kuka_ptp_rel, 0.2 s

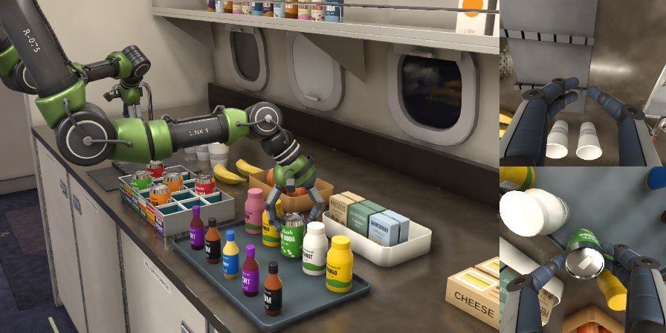R joints 19 13 81 -20 -59 -148, 574 -427 84, 0 0 -100, -69 72 0, 45, tips 0 -30 144, 12 32 147, -12 31 146. L joints 9 27 68 -38 -82 -107, 637 373 127, 0 0 -100, 16 99 0, 12, tips 0 15 145, 12 -14 147, -12 -14 146. Torso joints 836. Base. Camera -192 -1174 579, 62 72 -32, 76 -65 -1

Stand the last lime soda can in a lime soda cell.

R: PTP_REL {A1 -0.13, A2 0.16, A3 5.25, A4 0.83, A5 -5.16, A6 -1.87}
R: GRIP(29.7)
L: GRIP(12.1)
